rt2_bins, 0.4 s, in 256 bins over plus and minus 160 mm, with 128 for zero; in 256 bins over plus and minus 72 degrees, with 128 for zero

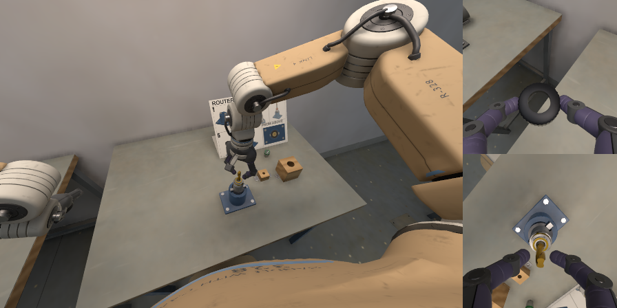R 374 -141 203, 0 0 -100, 72 70 0, 23, tips 0 -20 146, 0 20 147. L 423 402 200, 54 45 -71, 64 -77 0, 42, tips 0 29 145, 0 -30 146. Base. Head -17 48. Camera 93 -23 644, 64 -20 -75, -30 -95 0

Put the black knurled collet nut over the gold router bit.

0 128 96 147 128 128 128 208 128 128 128 128 128 128 128 128 128 128 128 128 199 128 128 128 128 128 128 128 128 128 128 128
